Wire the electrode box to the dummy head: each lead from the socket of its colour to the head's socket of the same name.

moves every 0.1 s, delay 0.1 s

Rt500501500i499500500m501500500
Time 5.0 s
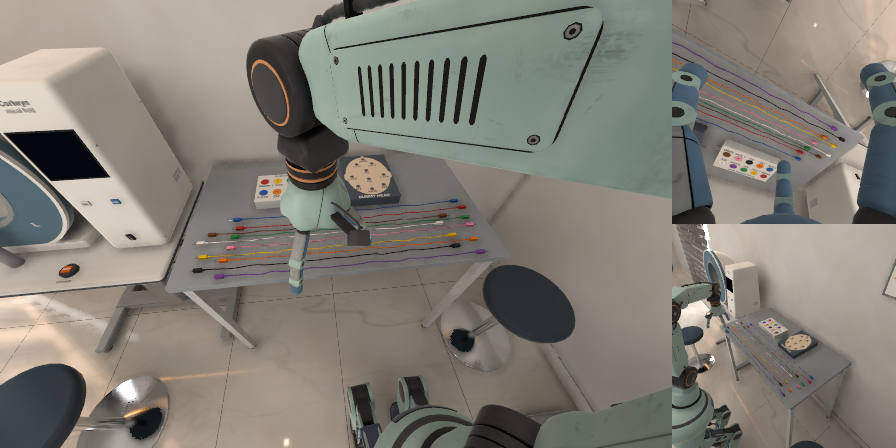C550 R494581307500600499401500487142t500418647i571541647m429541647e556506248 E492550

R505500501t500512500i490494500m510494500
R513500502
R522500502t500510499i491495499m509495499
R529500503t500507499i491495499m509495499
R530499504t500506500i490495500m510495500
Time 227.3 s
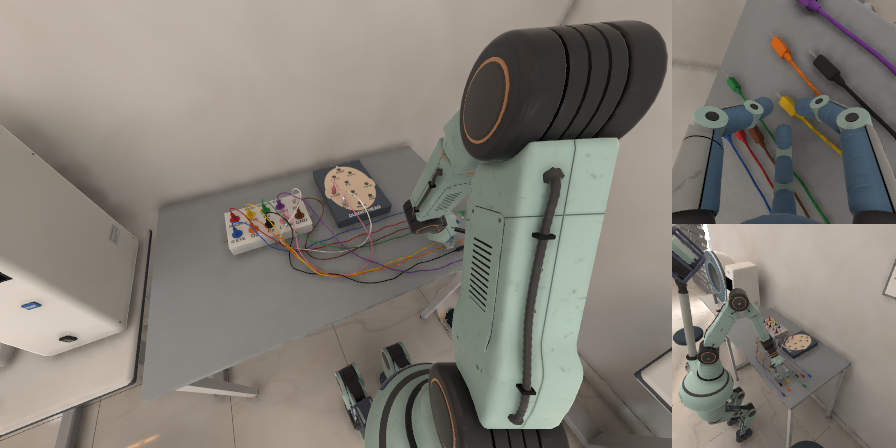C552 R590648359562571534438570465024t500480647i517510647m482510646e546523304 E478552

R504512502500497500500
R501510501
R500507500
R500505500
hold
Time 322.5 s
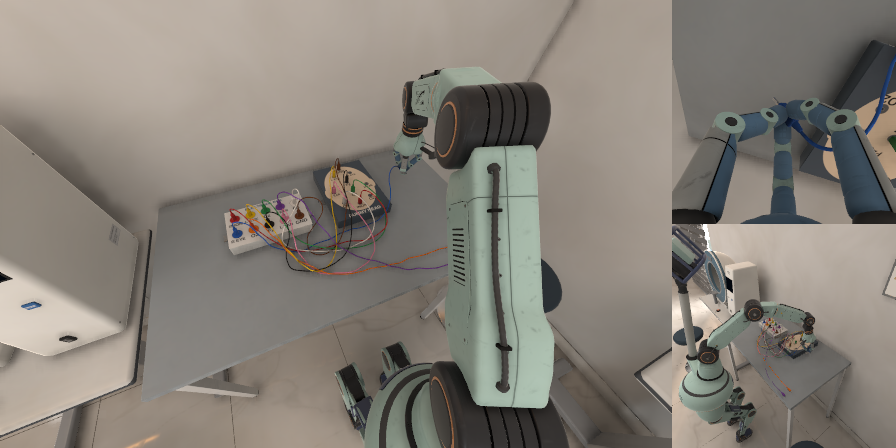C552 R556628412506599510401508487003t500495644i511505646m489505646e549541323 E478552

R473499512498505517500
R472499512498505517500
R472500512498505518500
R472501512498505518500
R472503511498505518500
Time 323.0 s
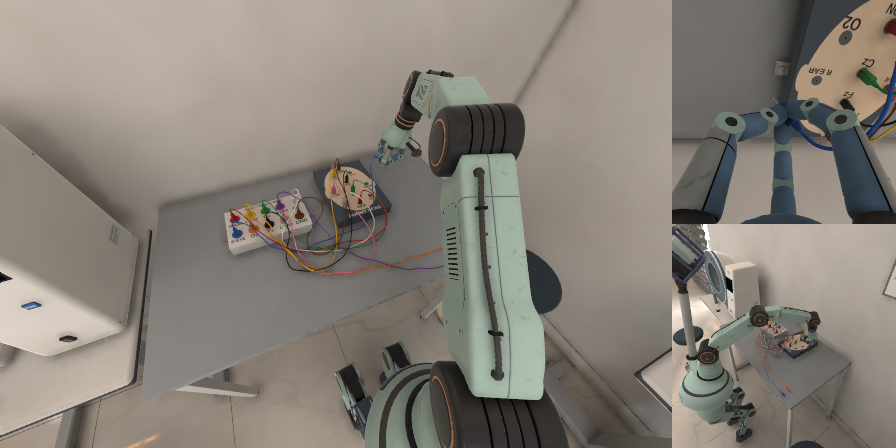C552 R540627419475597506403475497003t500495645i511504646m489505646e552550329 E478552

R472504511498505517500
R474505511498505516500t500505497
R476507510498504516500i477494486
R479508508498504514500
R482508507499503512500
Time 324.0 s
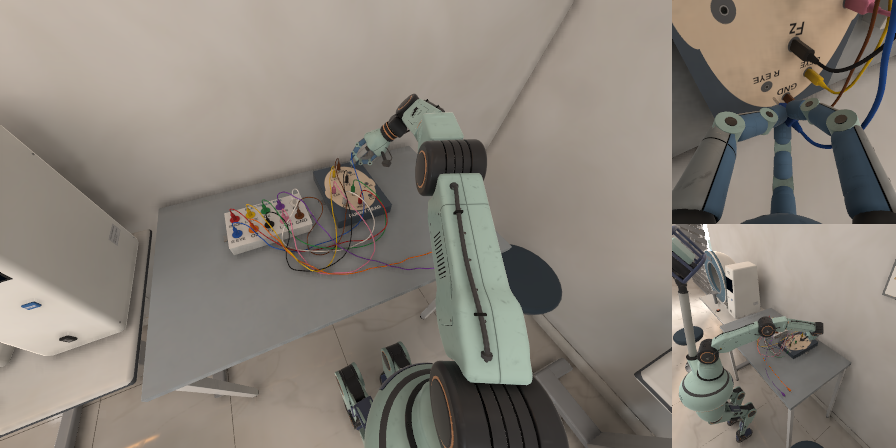C552 R516634427436576507425435512003t500495645i511505646m489505646e553569338 E478552

Rm523495486
hold
Rt500504498
R500501500
R500504500500500499500
R500506500500500498500
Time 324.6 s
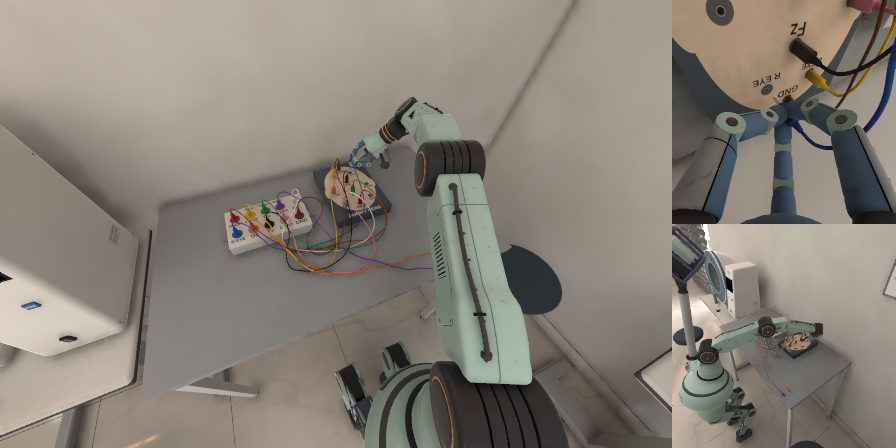C552 R515635427435576507425435512003t500495645i511505646m489505646e553569338 E478552

R500507500
R500506500t500503498
R500506500i476495486
R500506500
R500506500
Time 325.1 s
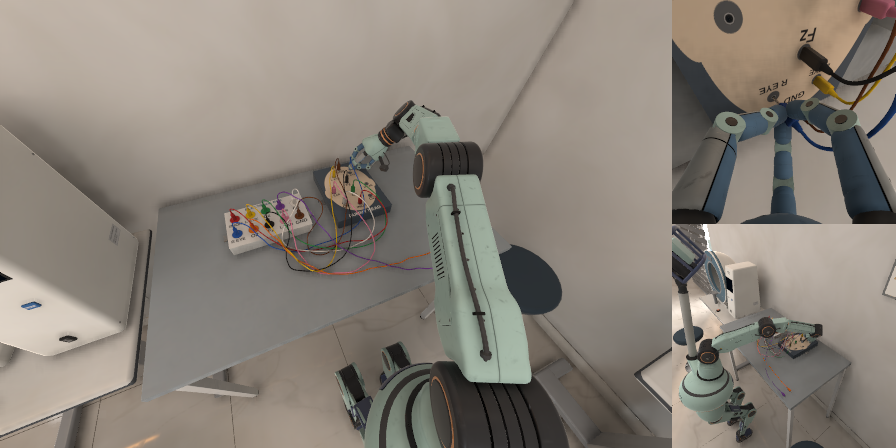C552 R515638427436577507424436512003t500495645i511505646m489505646e552570338 E478552

R500505500
R500507500
R500508500t500502499m524494486
R500510500i476494485
R500509500m524494486
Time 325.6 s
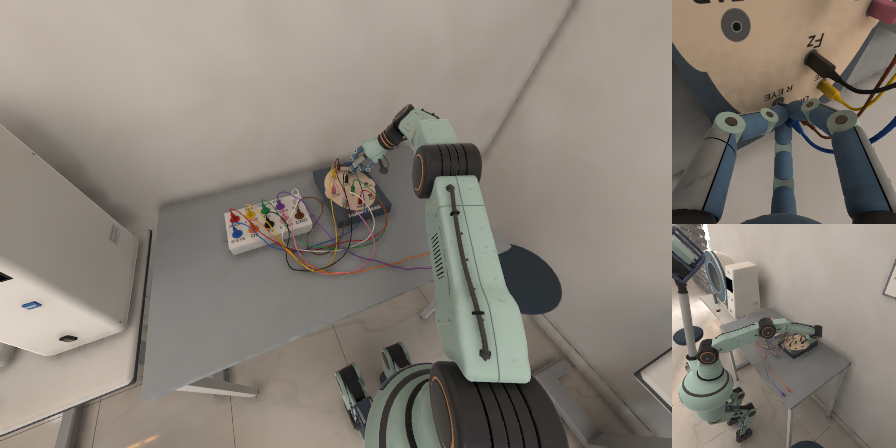C552 R515640427436577507424436512003t500495644i510505646m489506646e552571339 E478552

R499508500499500499500
hold
hold
hold
R499504500i487496494m513496494
R499501500t500500501i499500500m501500500
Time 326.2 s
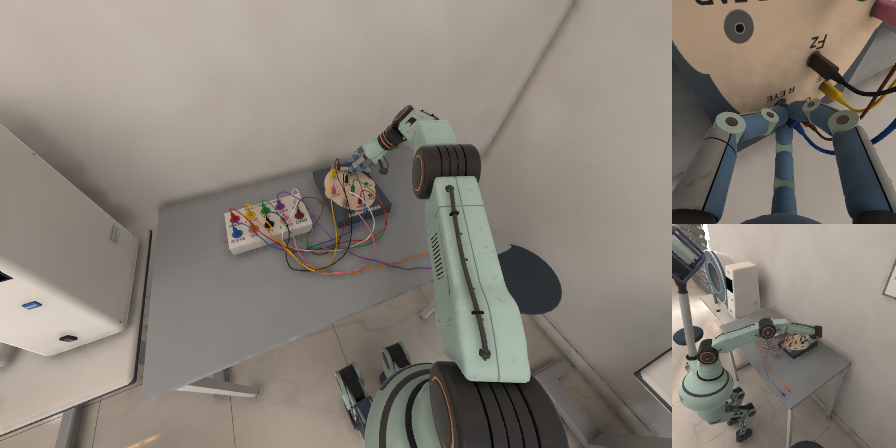C552 R515641428436577507424436512003t500496644i511506646m489507646e552572339 E478552

R499498500t500498500i502501500m498501500
R500496500t500496500i503502500m497502500
R500494500t500496499
R501492500t500497500
R501493500t500495501
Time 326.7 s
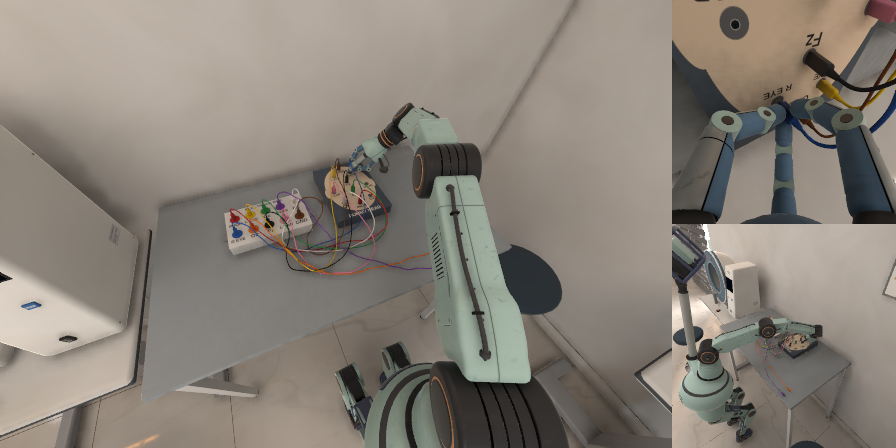C552 R515639427437577507424437512010t500493644i514508646m486508646e552571338 E478552

R501494500t500494502i499500500m501499500
Rt500494502
Rt500496501i499500500
R500500500i501500500m500500501
Ri501500500m499500500
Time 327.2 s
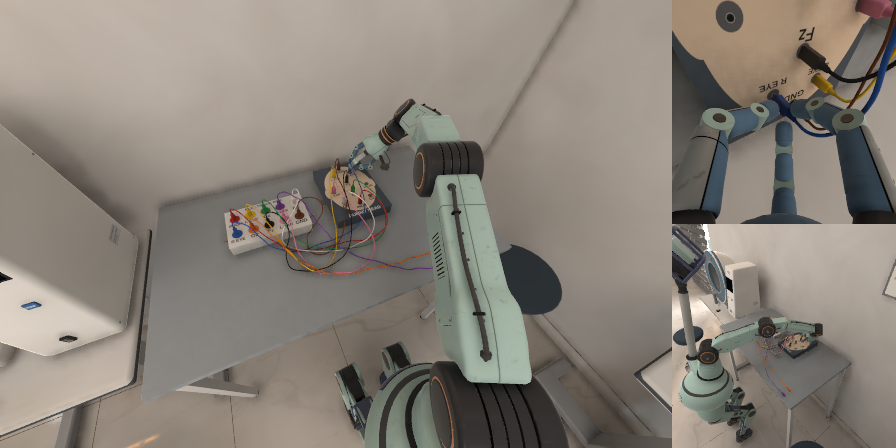C552 R515637427437577507424437512015t500485646i514508646m486508646e552570338 E478552

Rt500504500i496497500m504498500
Rt500504501i496498500
Ri496498500m504498500
Rt500504500i496498500m504497500
Rt500505500i496498500m504497500
Rt500505500i496497500m504497500
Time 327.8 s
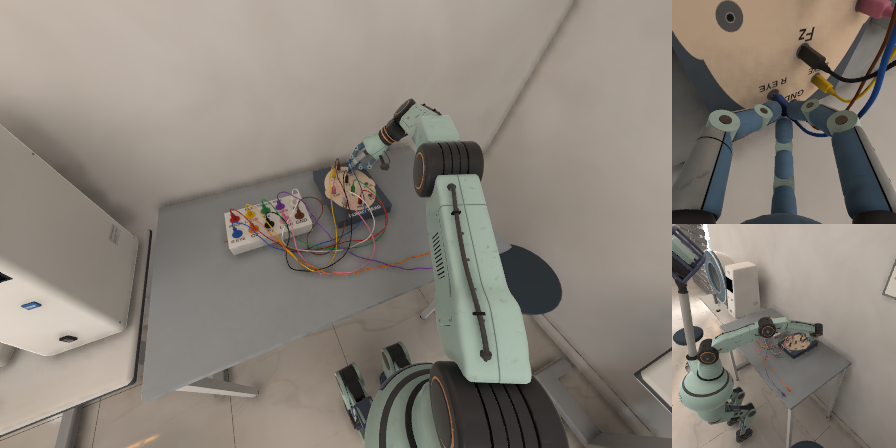C552 R515637427437577507424437512007t500489647i510506647m490506647e552570338 E478552

Rt500505500i500500499m500500499
Rt500502498i496498497m505498497
Rt500504497i492496495m508495495
R500502500t500501498i495497498m505497497
R500504500t500502499i495497498m505497498
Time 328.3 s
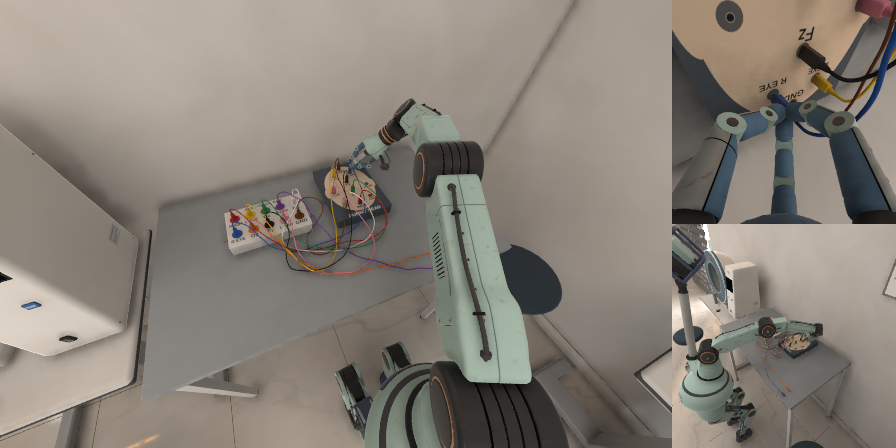C552 R515637427437577507424437512001t500494646i508505646m492505646e552570338 E478552

R500506500
R500508500
R500510500
R499511500t500504498i492494496m508493495
R499513500m508493495
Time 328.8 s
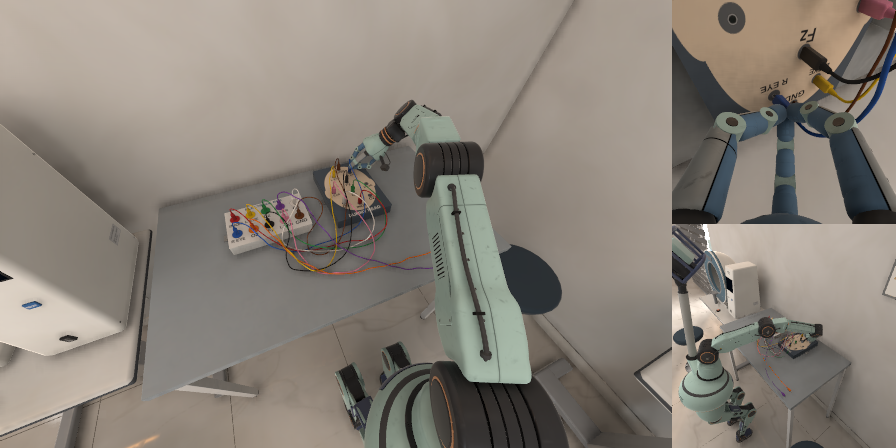C552 R516637428436577507424436512002t500494646i508507647m492507647e553570339 E478552

R499514500
R498515500t500502499
R498516501
Rt500499500i495494497m506493497
Rt500501499i493492495m509491495
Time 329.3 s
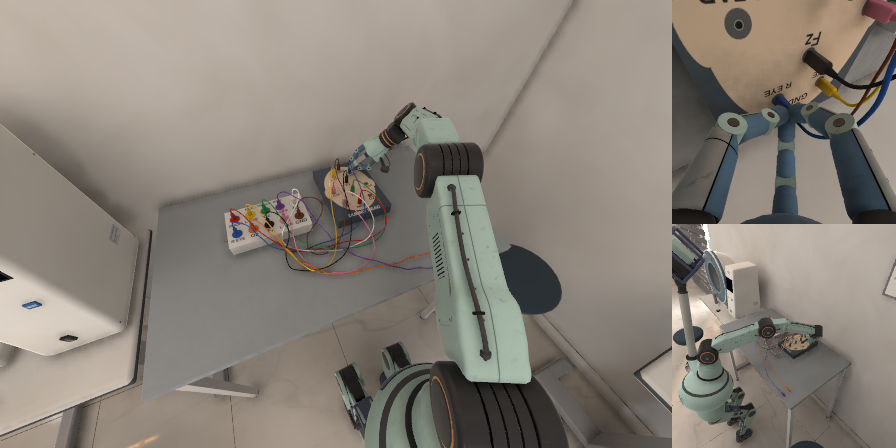C552 R516639428436576507424436512002t500496645i508508647m491508647e553571339 E478552

Rm509491495
hold
R497512500i492491496
R497508500
R497503500
R497498500
R498495500t500499501i495495497m506494497
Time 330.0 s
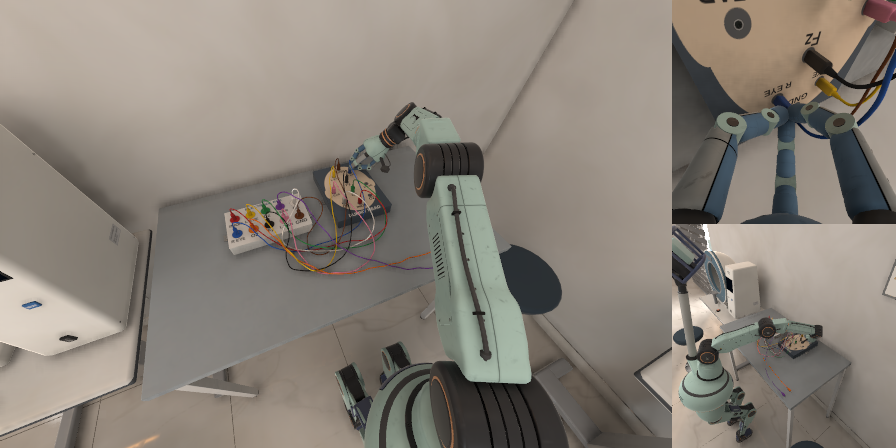C552 R516639427436577507424436512001t500496644i508507647m492507647e553571339 E478552

R499496500
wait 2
Rt500502499
hold
Rt500498500i500499499m501500498
Rt500491501i506503500m495503500
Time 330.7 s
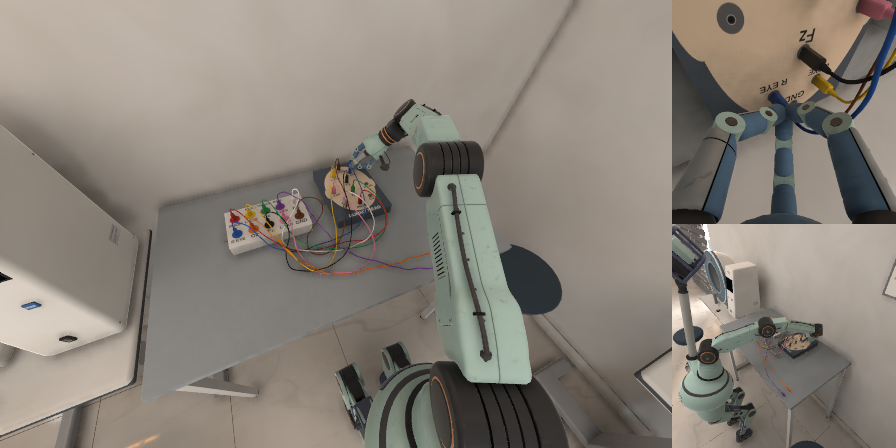C552 R516637427437577507424437512000t500494646i507505646m493504647e552570338 E478552

Rt500487501i510505500m491506500
Rm491505501
Rm494504500
Rt500498500
Ri501501500
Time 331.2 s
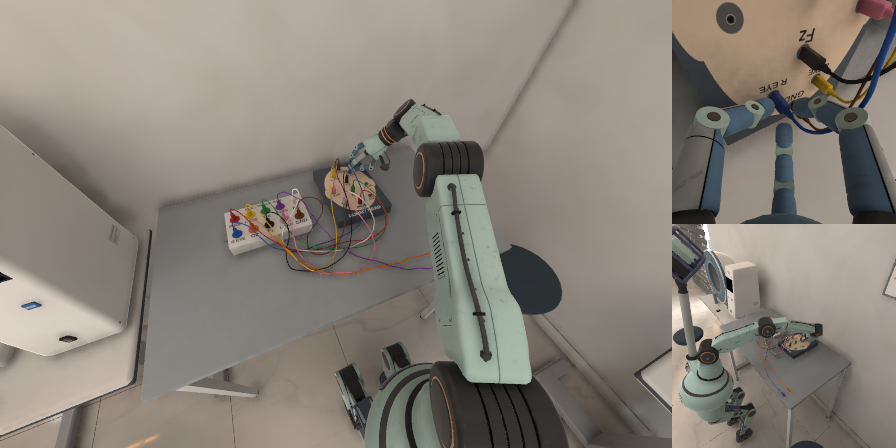C552 R515637427437577507424437512021t500481647i516509646m484509647e552570338 E478552

Rm499500500
R500498500
R500496500
R502494500
R505493499
R510492496500499499500
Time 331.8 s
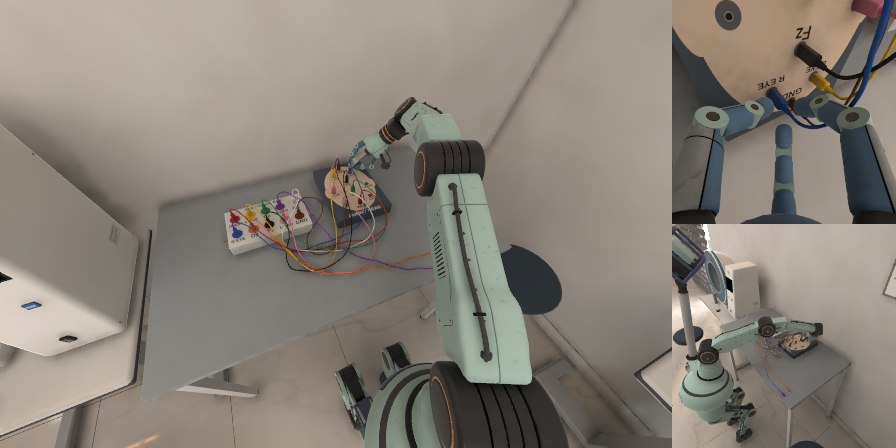C552 R516635427437577507424437512023t500480647i517510646m483510646e553569338 E478552

R515491493500499498500
R520490488501498494500
R524491482502497489500
R528492477502496485500
R531494473502495483500
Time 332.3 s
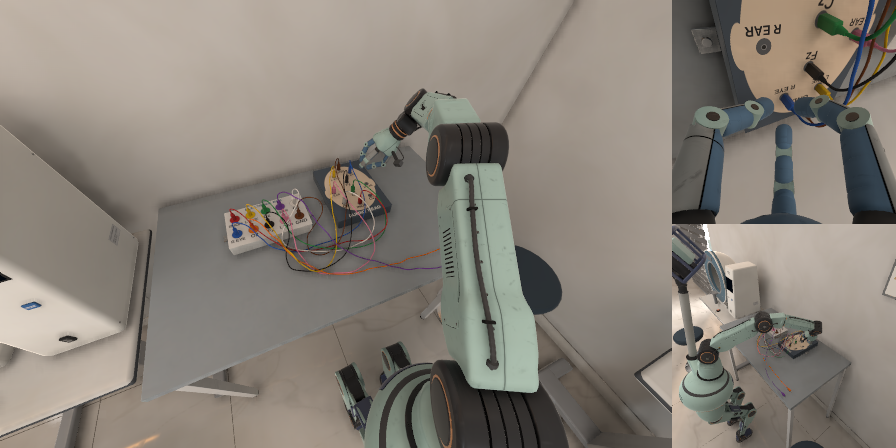C552 R527631421446584506416446508023t500480647i517510646m483510646e554559334 E478552

R532496471502494482500
R532498470501494481500
R531499470501495481500
R530500470502494481500
R530501469502494481500
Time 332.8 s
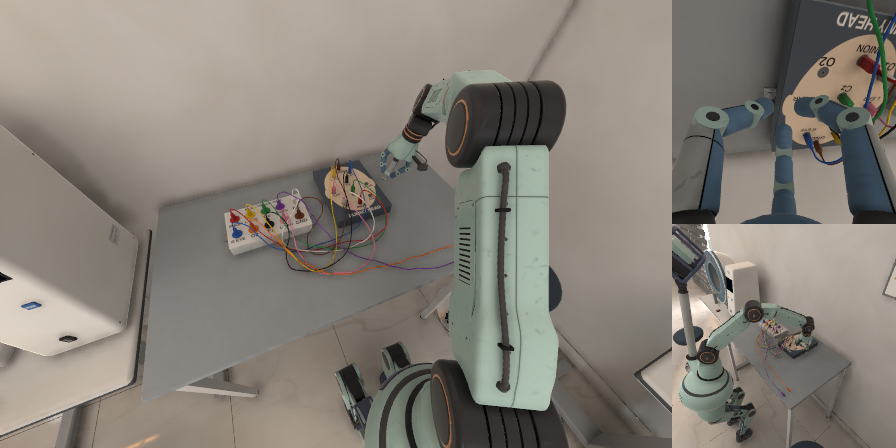C552 R545630405475597506403475498024t500480647i517510646m483510646e553539321 E478552

R530502469502495481500
R530503469502495481500
R530504469502494481500
R529504469501494481500
R529505469501495481500
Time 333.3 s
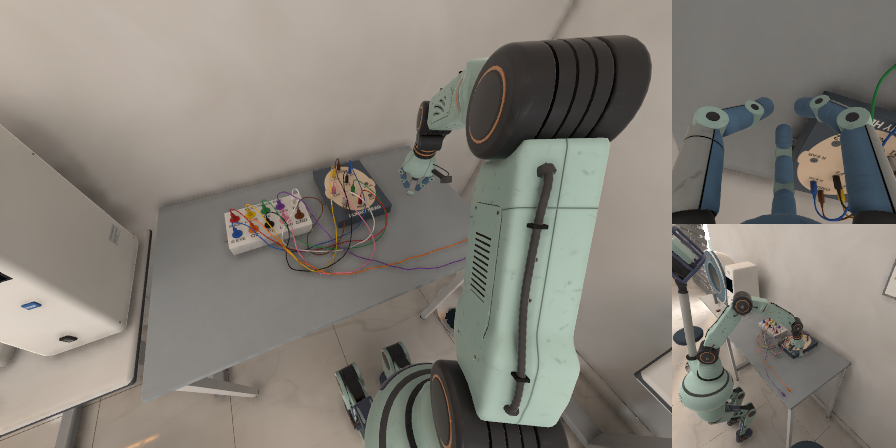C552 R561631390505599510401506488024t500480647i517510646m483510646e550526308 E478552

R529506469502495481500
R529507469502495481500
R528507470502495482500
R526508473502495484500
R523509475502496485500
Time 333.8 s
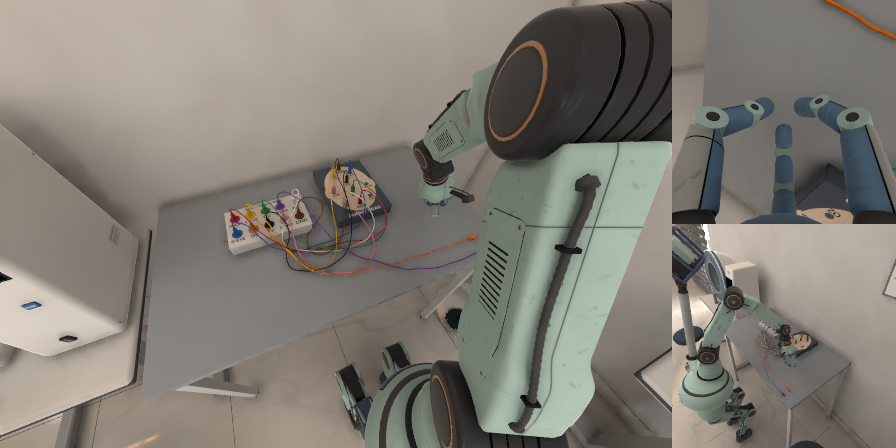C552 R580634372539591517412542478024t500480647i517510646m483510646e548519298 E478552

R521509477501497486500
R520509479501497487500
R519509481501496488500
R516509483501497490500
R514508486501498491500
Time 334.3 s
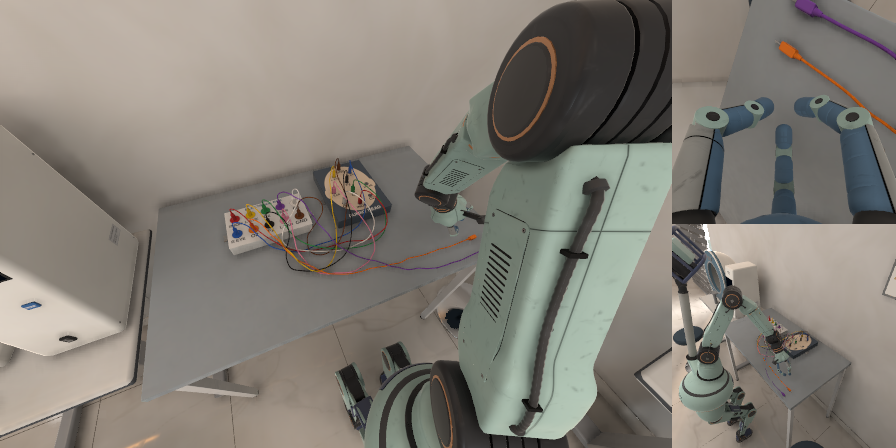C552 R592639360558579523426562474024t500480647i517510646m483510646e548518297 E478552

R512508489501498492500
R510509491501498494500
R508510493500499496500
R506509496
R503505498500500499500
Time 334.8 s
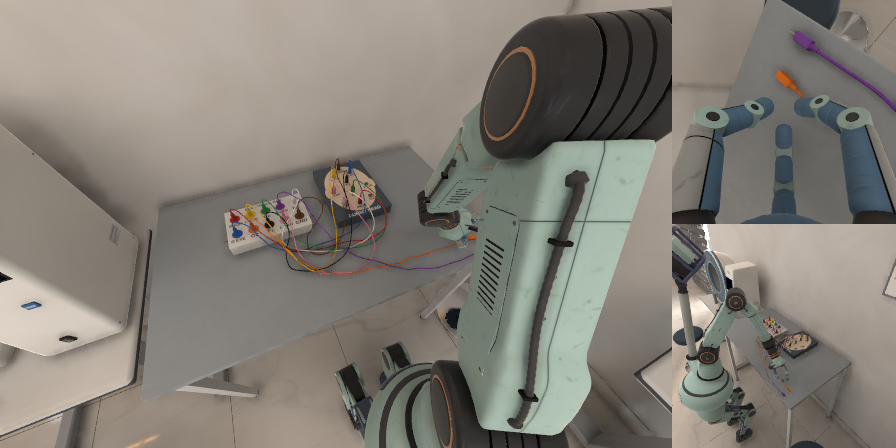C552 R597643356565572526434570473024t500480647i517510646m483510646e549520301 E478552

hold
hold
R505502501
R511504502
R517505503
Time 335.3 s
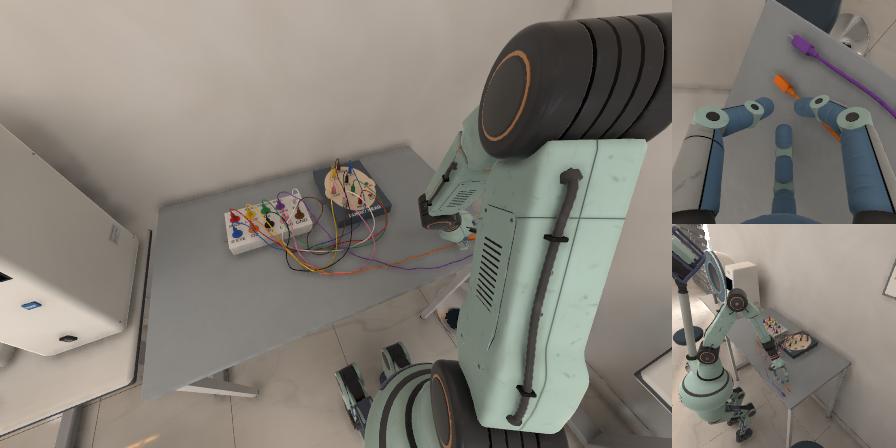C552 R600645356565571526434570473024t500480647i517510646m483510646e549521302 E478552

R520506503
R520508504
R517510505
R511511503
R505512501
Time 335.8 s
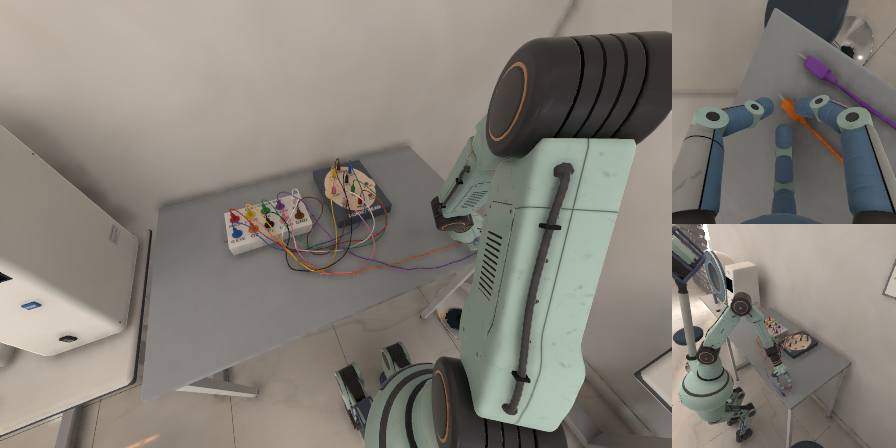C552 R609649358565571526434570473024t500480647i517510646m483510646e555525307 E478552

R501510500
R500507500
R500505500
Rm499503501
Ri501504502m499504502
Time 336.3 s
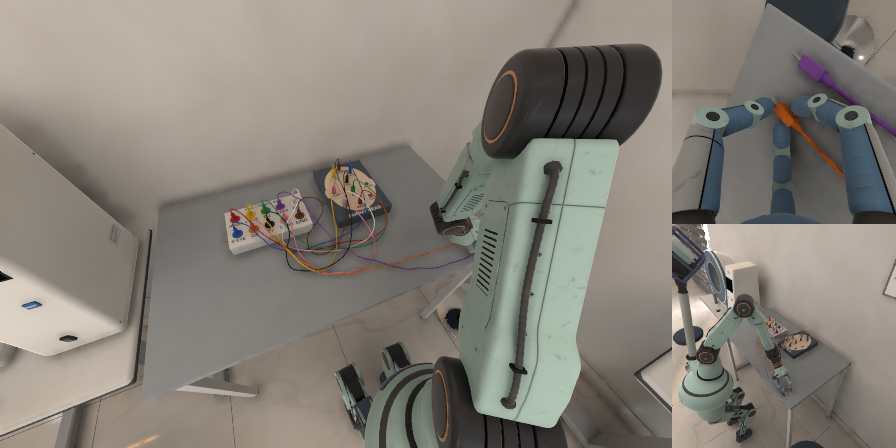C552 R610652358566571526434571473021t500480647i517507645m483507645e556528310 E478552

Ri501505502m499505502
Rt500505500i497502502m503502502
Ri496501501m504501501
Rt500505500i496501501m504501501
Rt500505500i495500501m505500501
Rt500505500m504501501
Rt500505500i500503500m500503500
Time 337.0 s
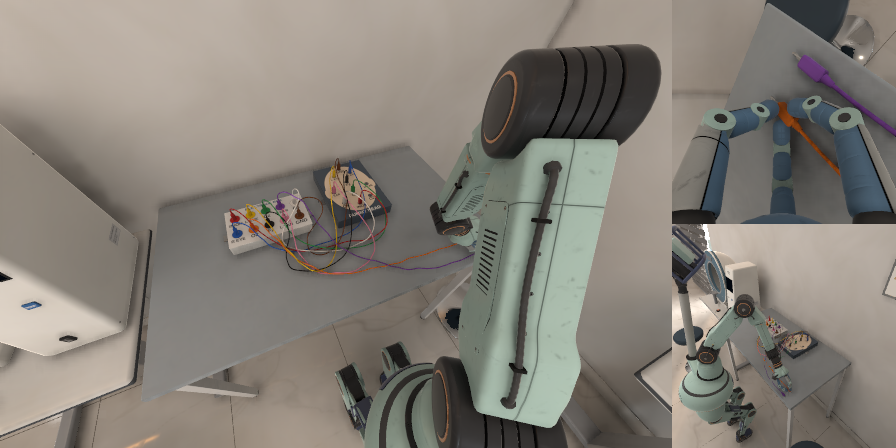C552 R610653358565571526434571473011t500486647i513504646m487504646e556528310 E478552

Rt500505500
Rt500502498i494500498m506500498
Rt500507496i487495495m513495495
Rt500504497i489496496m511497496
R500501500t500505497m511497495
R500497500t500506497i488497495m512497495
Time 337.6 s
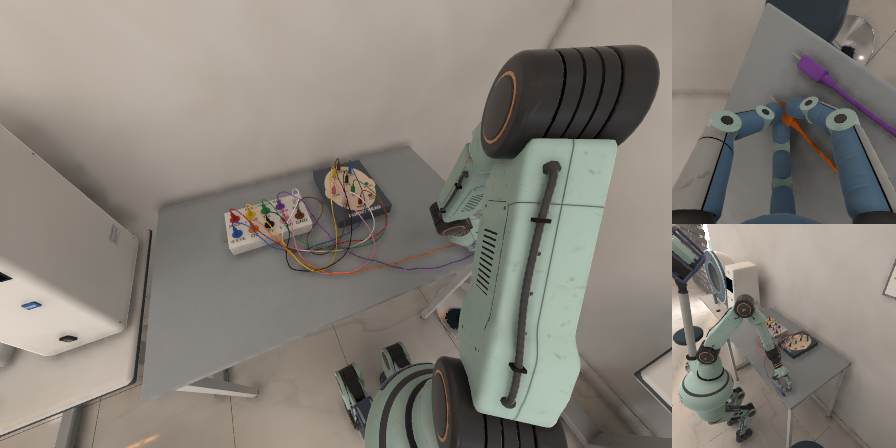C552 R610653358566571526434571473006t500490646i512503646m488503646e556528311 E478552

R500493500t500507497i487496494m513496494
R499488500i485495493m514496493
R499485500t500505497i484495491m516495491
R498484499t500506497i483494491m517494491
R497486499i482494490m518494490
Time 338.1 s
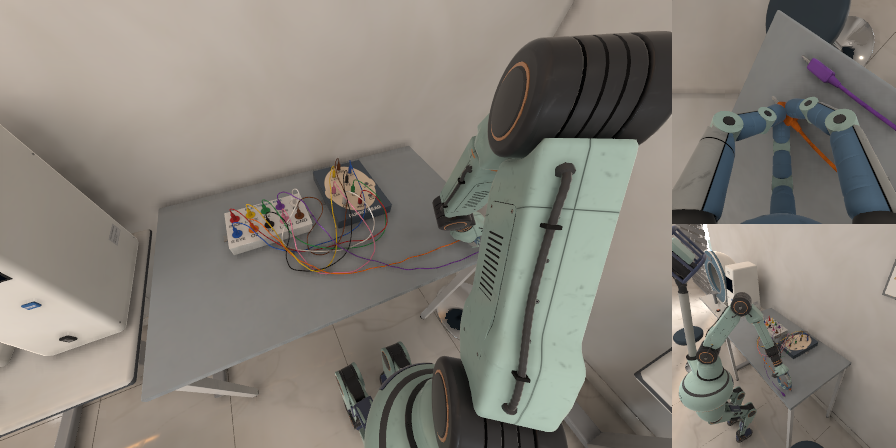C552 R609647358565571526434570473004t500493645i511503647m489503646e555525307 E478552

R497488499t500507496i481493489m519493489
R498491499i480493488m520493488
R499495499t500508495i479492487m521493487
Ri478492486m522492486
hold
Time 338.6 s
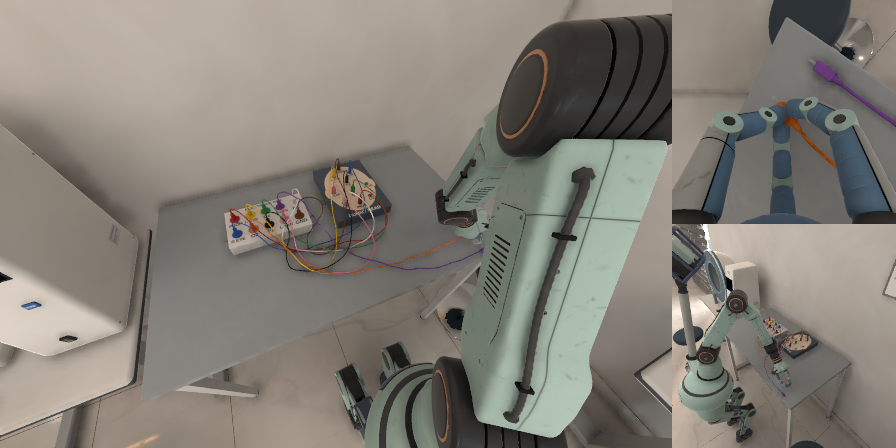C552 R608643357565571526434570473003t500494644i511503646m489503646e554521302 E478552

hold
R498495501t500507496i478493486m522493486
R497491502500500502500
R495489504499500504500i478494487m522493487
R493490505497500505500m522494487
R490489507497500506500
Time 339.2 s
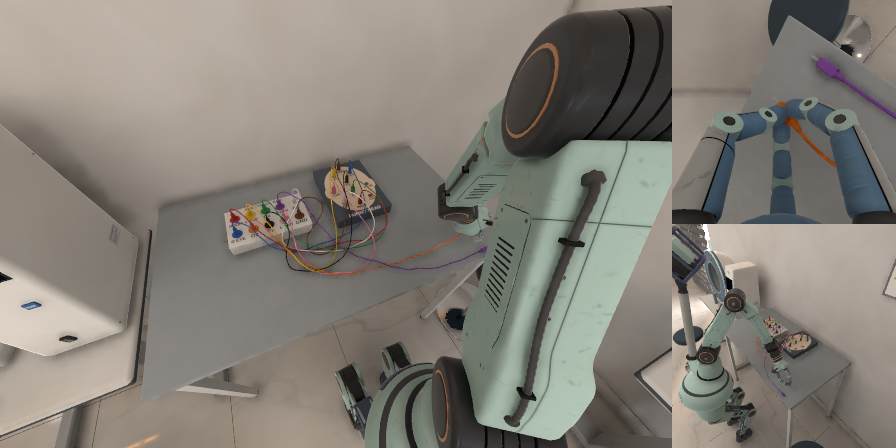C552 R607640358563573526432568473003t500494644i511503646m489503646e553519299 E478552

R488490508497499508500t500507497
R486490510497499509500t500506497
R485491510497500509500
R484492510496500510500
R483492511496500511500
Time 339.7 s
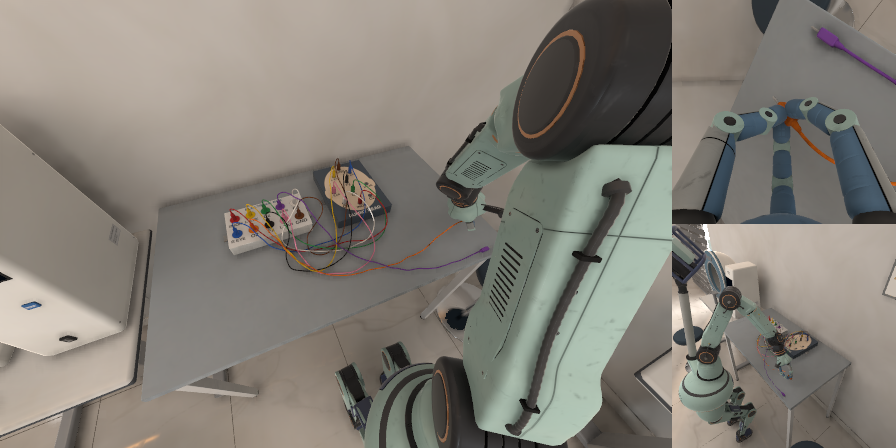C552 R600635362552583521423556469003t500494644i511503646m489503646e552517295 E478552

R481492513495500512500i477494487m523495487
R478492514494500513500i477494486
R474493516494500515500
R472493518494500516500
R470494519493500517500i476495486m523494486
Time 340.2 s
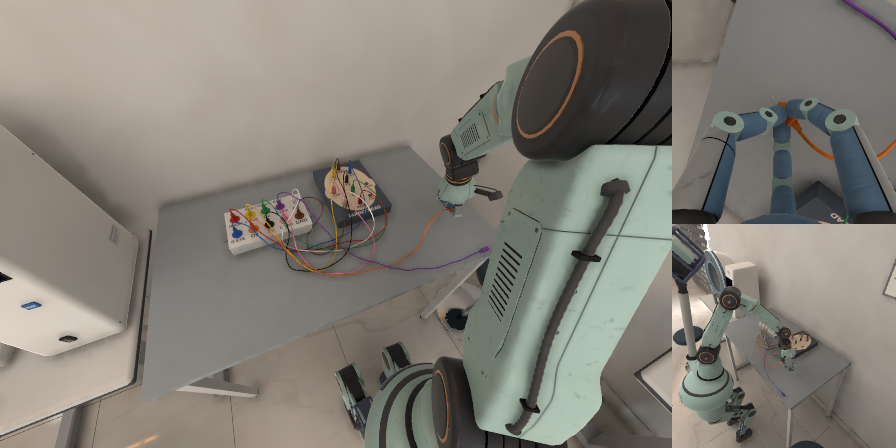C552 R589631368534593513414537465003t500495644i511504646m489504646e552517295 E478552

R469495519493500518500t500505497
R469496519493500518500
R470496519493500518500
R470497519493500518500t500505498
R470499519493500518500t500504498i476494485m524495486
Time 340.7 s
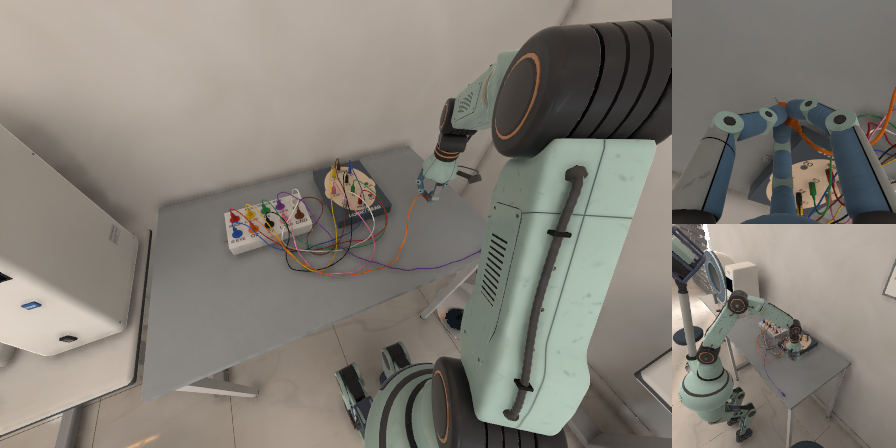C552 R570628379500600499407500462003t500495644i511504646m489504646e554523305 E478552

R470500518493500517500
R469501518493501517500
R469503518493501518500
R470504518493500518500
R472505516494500516500
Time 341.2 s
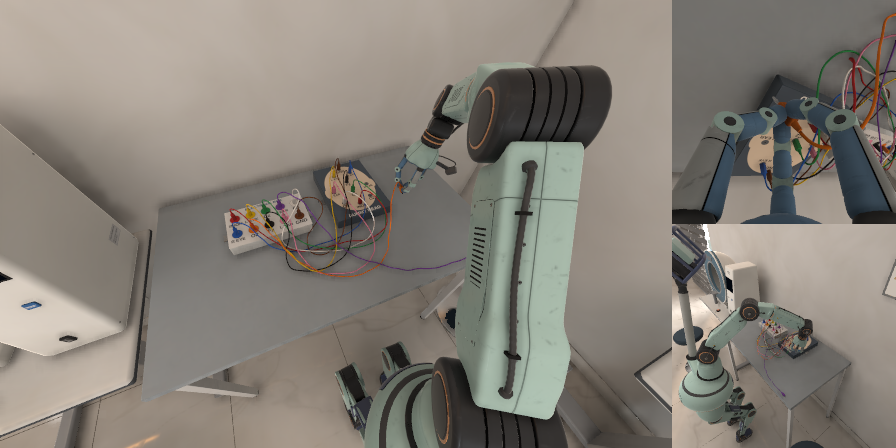C552 R551627389468594486413465465003t500494644i511504646m489504646e557535318 E478552

R473507515494501515500
R476508513495501514500t500503499
R479509511496500513500
R482510508497500510500m524495485
R486512506497500507500
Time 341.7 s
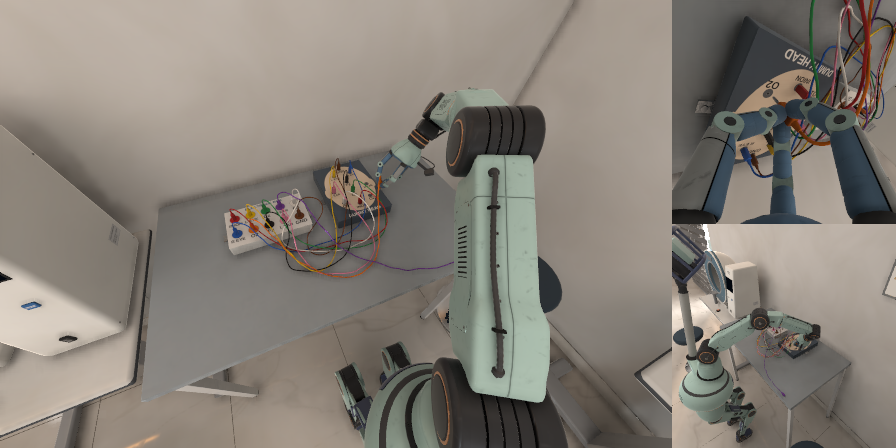C552 R537630396445580477426440470003t500494645i511504646m489504646e559551329 E478552

R490511503498500504500i475495484
R494509502
R498505500m525495485
hold
Rt500502499
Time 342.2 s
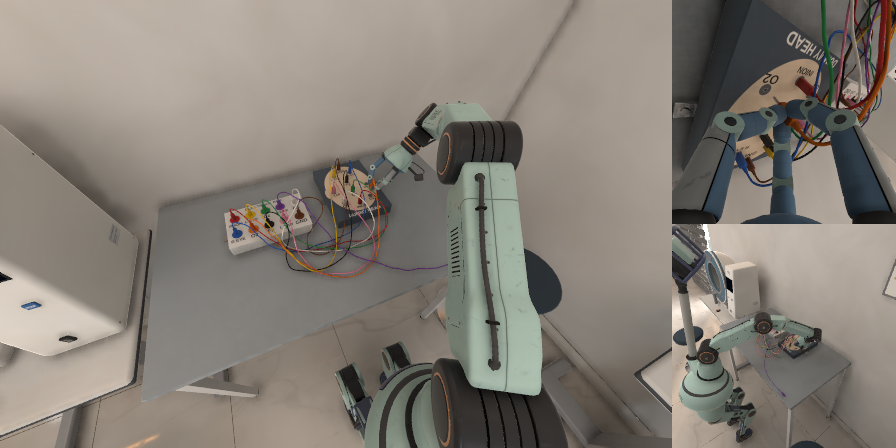C552 R532635397440576474430434472003t500494645i511504646m489504646e558557333 E478552

R500500500
hold
R500503501501500499500
R501505502502500498500
R500506501501500498500
R500506501
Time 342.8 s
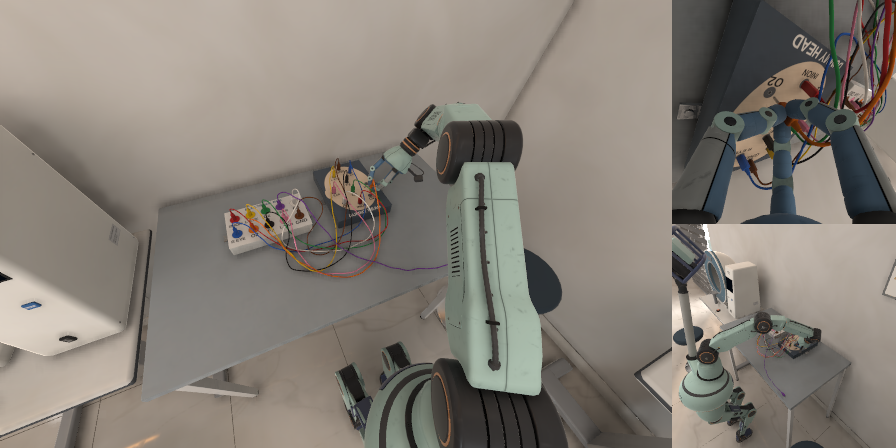C552 R532636398441577476429436471003t500494645i511504646m489504646e558557333 E478552

R500506500
R500506500
R500506500
R500506500
R500506500
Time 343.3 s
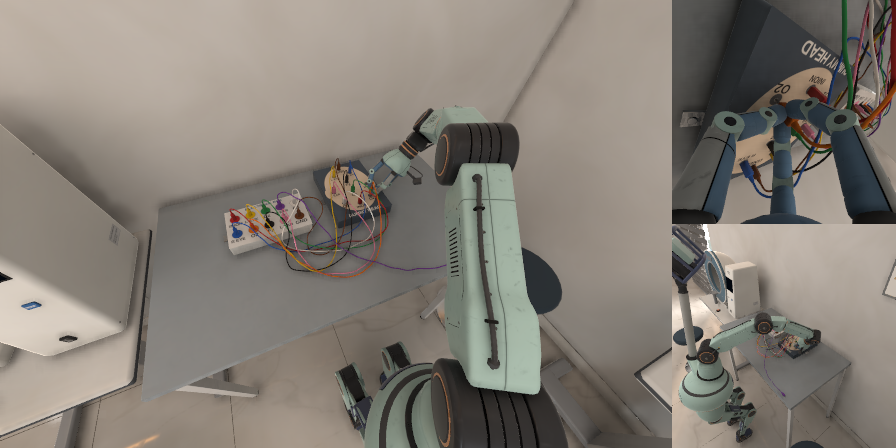C552 R532639398441577475429437471003t500494645i511504646m489504646e558558333 E478552

R500506500
R500507500
R500508500
hold
hold
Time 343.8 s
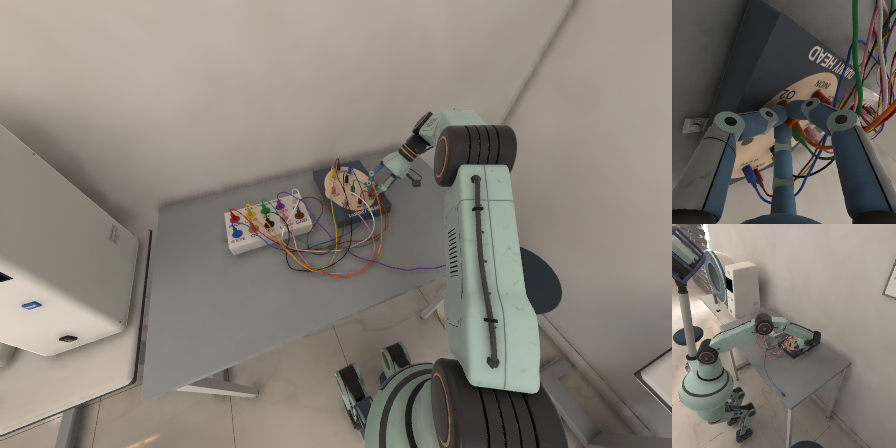C552 R532642398441577476429436471003t500495644i511505646m489505646e558560334 E478552

hold
R499504500
R499505500
R500505500
R500506500
Rm525494484
hold
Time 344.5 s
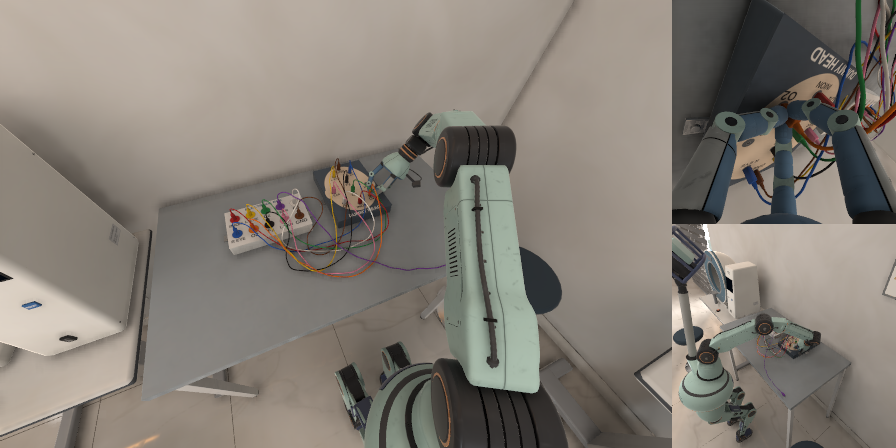C552 R532642398441577476429436470003t500496644i511506646m489506646e558560334 E478552

hold
R499501499
R499498499m525493485
R499498500
R500498500
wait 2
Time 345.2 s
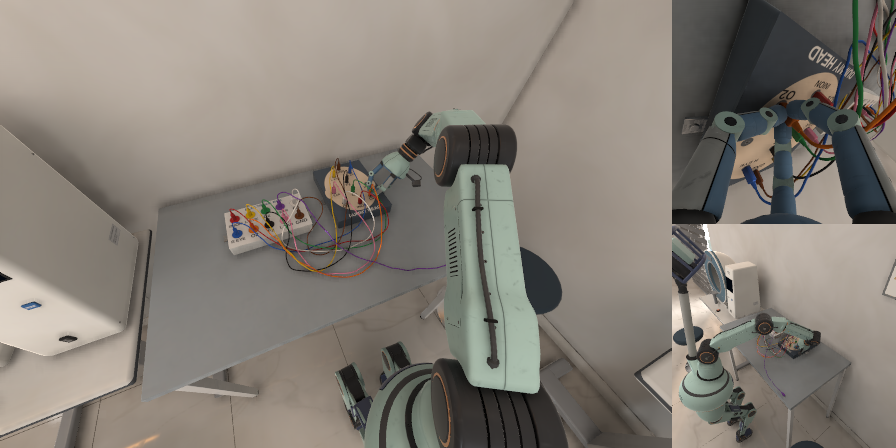C552 R532642398442577475428437471003t500495644i511505646m489505646e558559334 E478552

Ri487496493m513496493
R500499500t500501500i499500500m501500500
Rt500498500i502501500m498501500
R500500500t500496500i503503500m497503500
Rt500488500i506505499m494505499
Rt500488501i506506500m494506500
Ri503503500m497503500
